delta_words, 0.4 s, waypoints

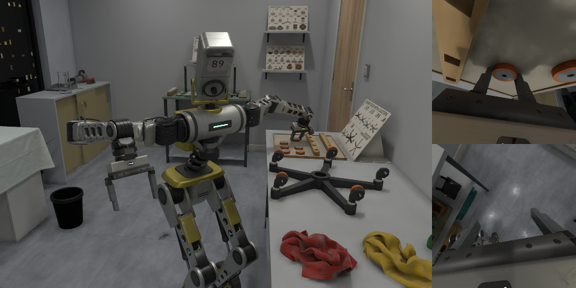R -227 452 864, 23 93 -30, -79 0 -61, 110. L 502 608 2000, -13 86 48, -96 0 -26, 49. Base. Camera 634, 0 31 95, 100 0 0

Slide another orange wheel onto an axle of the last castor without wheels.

R right 0 L right 7 up 43 near 18 tipnear 3 cw 1 tipright 1 close 10 B500500500
